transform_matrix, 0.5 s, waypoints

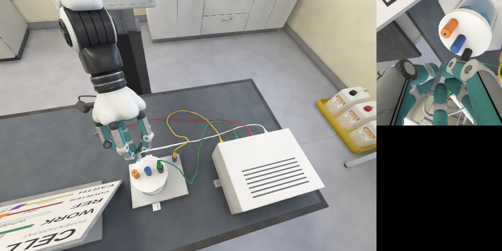R 679 75 1060, 59 9 -81, -12 99 2, 14, tips 0 -15 147, 14 -5 147, 9 12 147, -8 14 147, -14 -6 147. Base. Camera 853 133 1444, -48 18 -86, 25 97 6
matrix: -0.801 -0.119 0.587 0.679 -0.085 0.993 0.085 0.075 -0.592 0.018 -0.805 1.060; gripper: 0.014; thumb: 0.000 -0.015 0.147; index: 0.014 -0.005 0.147; middle: 0.009 0.012 0.147; ring: -0.008 0.014 0.147; little: -0.014 -0.006 0.147
base: 0.000 0.000 0.000

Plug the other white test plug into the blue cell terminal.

matrix: -0.759 -0.030 0.650 0.684 0.112 0.978 0.176 0.084 -0.641 0.206 -0.739 1.028; gripper: 0.012; middle: 0.008 0.012 0.147; ring: -0.011 -0.004 0.140; little: -0.007 0.009 0.140
